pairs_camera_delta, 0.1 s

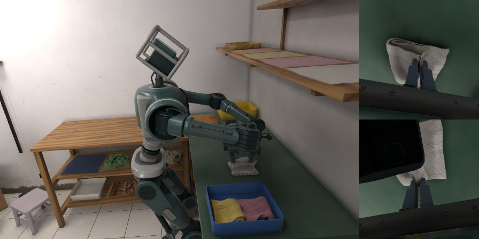R 285 219 1213, 15 88 46, 0 46 -89, 7. L 378 217 1210, -2 89 46, -1 46 -89, 7. Base. Camera 723, -7 -93 -36

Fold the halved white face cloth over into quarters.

R: position x=+1 y=+15 z=-7 rotation rx=+0.6 ry=+0.0 rz=+0.0 grip=-2 | L: position x=+1 y=+15 z=-7 rotation rx=+1.1 ry=-0.1 rz=+0.0 grip=-1 | base forward=+0 left=+0 turn_left=+0.0
